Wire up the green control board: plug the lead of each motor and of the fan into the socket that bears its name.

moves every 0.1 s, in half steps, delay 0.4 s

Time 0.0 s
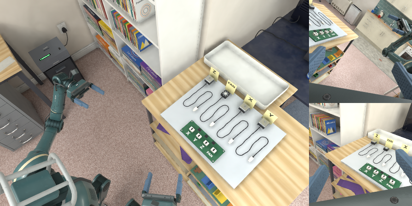C560 R492715299521520596594469486110e502773225 L411728390585512449456464418110e334782384

hold
R500498500 L500498500
R500490500e500490500 L500490500e500490500
R500478500e500478500 L500478500e500478500
R500468500e500468502 L500468500e500468500
R500460500e500460498 L500462500e500462500
R500452500e502450494 L500454500e500454502
R500450500e502448494 L500450500e502452504
R500456500e500456498 L500456500e502458502
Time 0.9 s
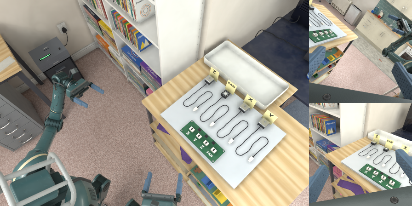C560 R492713299521520596594469486110e502771225 L411726390585512449456464418110e334779385

R500462500e500462502 L500460500e500460500
R500462500e500462500 L500460500e500460500
R500462500e500464502 L500462500e500462500
R500460500e500462500 L500462500e500462500
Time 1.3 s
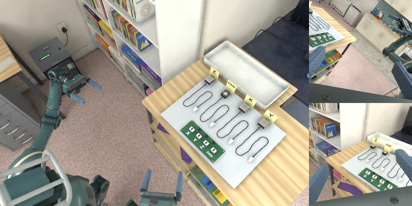C560 R492702299521520596594469486110e503760224 L411716389585512449456464418110e335770385

R500462500e500462500 L500462500e500462500
R500464500e500464500 L500462500e500462500
R500466500e500466502 L500464500e500464498
R500462500e500462500 L500462500e500462500
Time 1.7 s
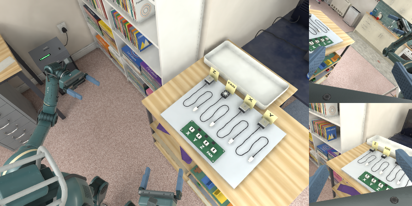C560 R492694299521520596594469486110e503751224 L411707389585512449456464418110e335761385

R500462500e500462500 L500464500e500462500
R500462500e500462500 L500462500e500462500
R500462500e500462500 L500462500e500462500
R500462500e500462500 L500462500e500462500
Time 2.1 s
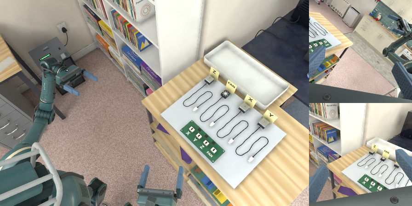C560 R492684299521520596594469486110e503741224 L411697390585512449456464418110e335750385

R500464500e500464502 L500464500e498464500
R500466500e500466502 L500466500e498466498
R500464500e500464502 L500464500e500464498
R500460500e500462500 L500460500e500462500
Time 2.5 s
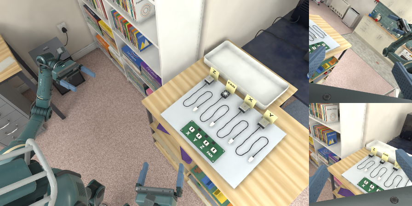C560 R492677299521520596594469486110e503734224 L411690389585512449456464418110e335744385

R500464500e500464502 L500464500e500464500
R500472500e498474506 L500472500e498470496
R500482500e497486508 L500484500e498480496
L500494500
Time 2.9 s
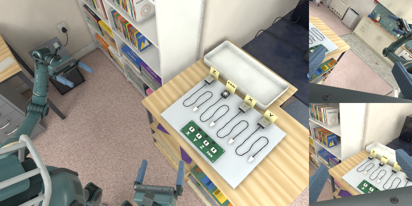C560 R492669299521520596594469486110e503726224 L411682389585512449456464418110e335736385

hold
L500498500
hold
hold
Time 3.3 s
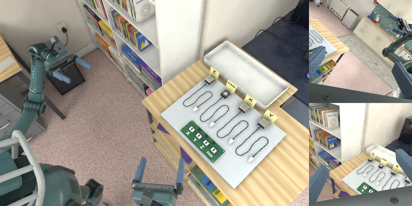C560 R492662299521520596594469486110e502720225 L411676389585512449456464418110e334729384

hold
B505498502
B515494505
B526489509
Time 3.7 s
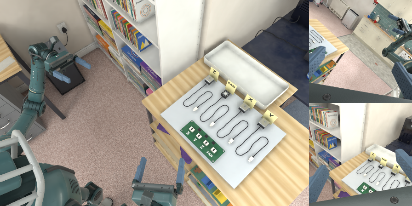C560 R492662299521520596594469486110e502720225 L411676389585512449456464418110e334729384

B536485513
B544482516
B550479519
B555477520
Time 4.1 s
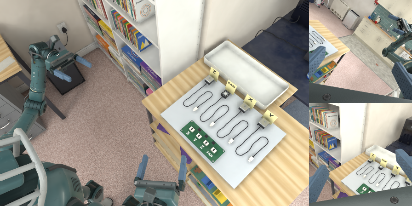C560 R495662302520520596594469487110e505720228 L413675392586512450457464417110e336729386

B559476521
B560476522
B559477522
B556478521
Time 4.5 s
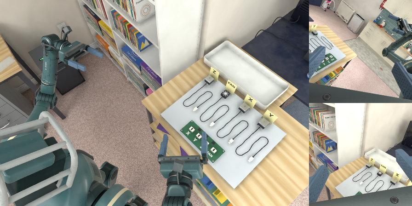C560 R512662320515520597595469492110e524720245 L426675406588512455462464415110e347729394

B551479519
B545481516
B537484514
B528488511
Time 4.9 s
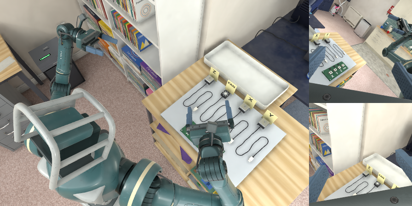C560 R532662345508520598595469498110e549720270 L441676425591513461467464413110e363729408

B519493507
B508497503
hold
hold
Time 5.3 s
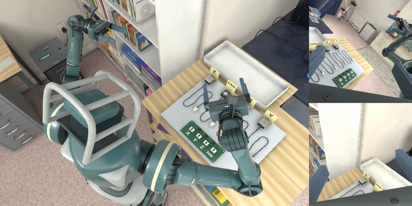C560 R547662365503520598595469503110e570720294 L451676440593513465472464411110e376729420

hold
hold
hold
hold
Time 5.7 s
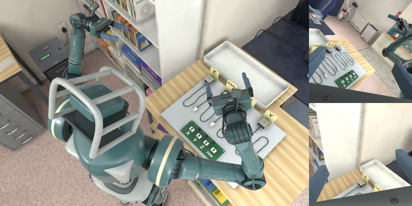C560 R548662366503520598595469504110e572720296 L451675440593512466472464411110e377729421

hold
hold
R500502504498500502500
R499506508496498502500
R499508512494496504500
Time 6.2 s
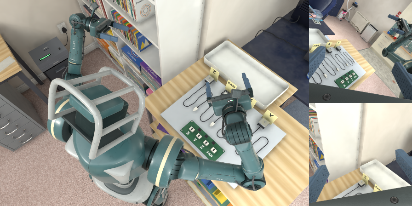C560 R548662367503520598595469504110e572720296 L452675441593512466472464411110e377729421

R499512516492496507500e501498510
R498516520491494509500e501498514
R498518526489494509500e503496510
R496522528487494511500e503494508
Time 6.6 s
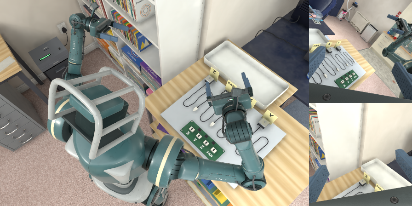C560 R548663368501522598595471505110e572720296 L452675441593512466472464411110e377729421

R496526530485494513500e503494510
R495532535483492513500e503494510
R495536539481492514500e503492512
R495540539479494516500
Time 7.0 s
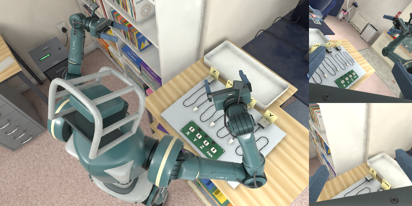C560 R547667374495531595597479512110e572719298 L452675441593512466472464411110e377729421

R493546541477494516500
R493552541473494516500
R495556541471496518500e503488512
R495562541471498518500e503488508
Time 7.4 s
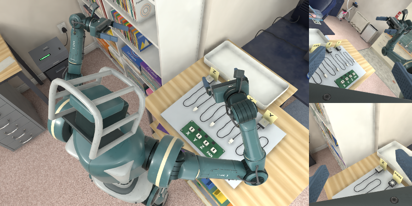C560 R546674381486541590598491519110e573718300 L452675441593512466472464411110e377729422

R497568536471498516500e503488508
R497572534467500517500e503488514
R501576532465502517500e503486514
R502582526465504515500e503486510
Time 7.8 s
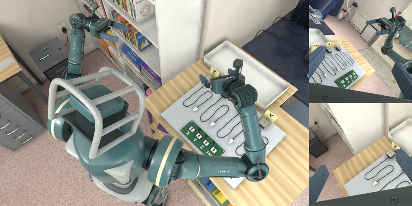C560 R545686390477556579597509522110e573716304 L452675441593512466472464411110e377729421

R504586522465508515500e503486508
R507588515465508513500e501490512
R511592509463510511500e501490512
R514594503463512511500e503484508
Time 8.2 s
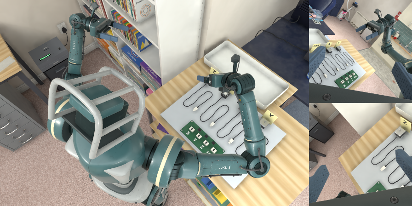C560 R545703398468571563595527518110e574713306 L452675441593512466472464411110e377729421

R518594497465514509500e502484506
R523594490464516507500e502484504
R529592484464518505500e501488508
R532588475464518503500e500488506
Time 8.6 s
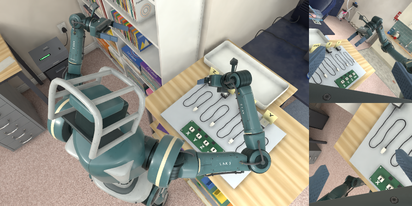C560 R547723401464582544592539502110e574710309 L452675441593512466472464411110e377729421

R534586469466518501500e500488506
R537580465468520499500e502484500
R541574461470520498500e502484500
R543568456470520498500e500490504
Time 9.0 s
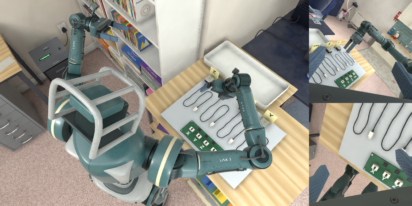C560 R553744398464590525588542479110e575707310 L452675441593512466472464411110e377729421

R542564453472518496500e500490504
R542558451473518494500e500490500
R544550450475518494500e502486498
R544544450477518494500e500488500
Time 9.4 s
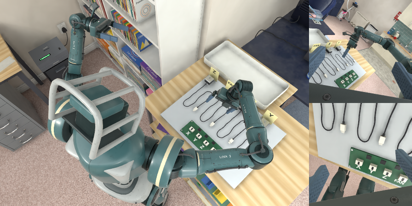C560 R561761390466594508583534456110e575704311 L452675441593512466472464411110e377729422

R540536453479518494500e502492500
R536534453481514493500e500490498
R535528457483512493500e500492496
R533522459486512495500e500488496
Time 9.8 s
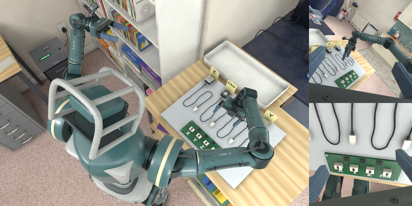C560 R572774378469595492576519438110e575701311 L452676441593512466472463411110e377729421

R527520464488510495500e500494496
R522514472490508495500e500494496
R518510478492508497500e500496500
R515506483494506496500e500498498
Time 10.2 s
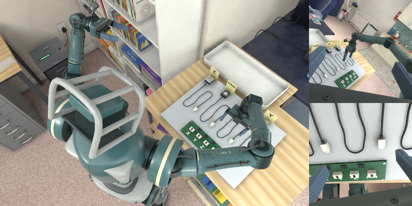C560 R579780369472595484570509429110e575700311 L452675441593512466472464411110e377729421

R509504489e500498496
R504502494
hold
hold
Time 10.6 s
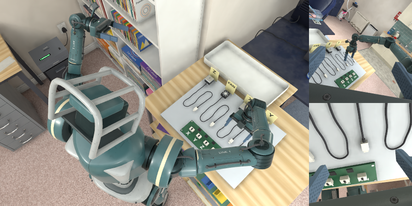C560 R583783363473594479565502424110e575699311 L452675441593512466472464411110e377729421

hold
R496510498498500502460
R494520496494502506460
R494528494493502509460
R494530494493500509460
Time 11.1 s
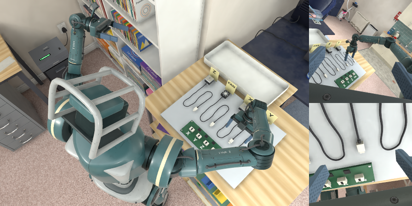C560 R584784362474594478565501424110e575698311 L452675441593512466472464411110e377729421

R493532492493500509460
R493532492493500509460
R493530492493500509460
R494526494493500509465
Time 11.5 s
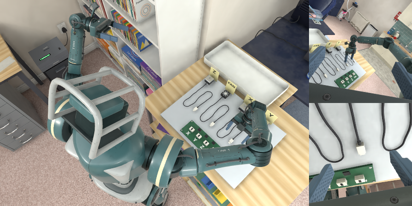C560 R583788361469592475564501423088e575701314 L452675441593512466472464411110e377729421

R496522496493500509500
R498518498493500509500
R498514500493500509500
R498510500494500506500
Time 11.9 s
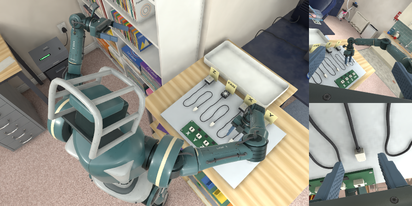C560 R581795359463588470564501423052e574705319 L452675441593512466472464411110e377729421

R500506500
hold
hold
R500500500500500500470
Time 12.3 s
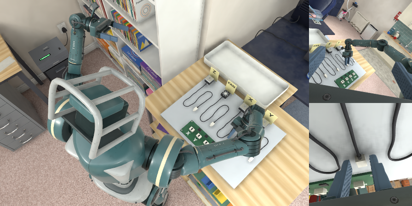C560 R581799359457583465564501423030e572710325 L452675441593512466472464411110e377729421

hold
hold
hold
hold
hold
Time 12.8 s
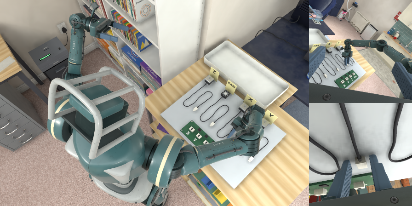C560 R581799359457583465564501423025e571712326 L452675441593512466472464411110e377729421

R500498500500500502500
R502490500509496507500
R502480500517490513500
R500468502523488516500
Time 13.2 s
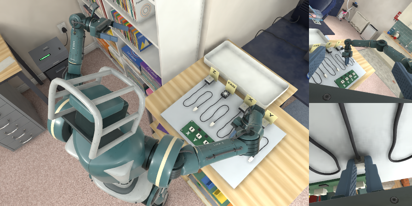C560 R581799359457583465564501423015e571712326 L452675441593512466472464411110e377729421

R498458502528486518500
R492456505529484518500
R486458505529484518500
R482460505531486516500
